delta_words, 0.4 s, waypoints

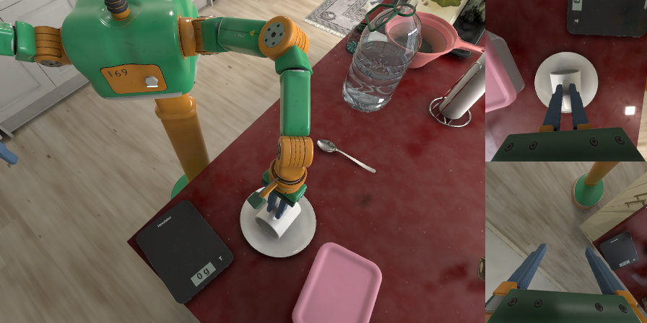R -512 457 284, 0 100 0, 100 0 6, 80. L 52 638 241, -9 99 -8, -74 -1 67, 14. Camera 755, -3 86 51, 100 4 0

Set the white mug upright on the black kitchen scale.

R right 0 tipaway 0 L left 6 up 57 away 6 tipnear 8 ccw 1 tipleft 6 close 14
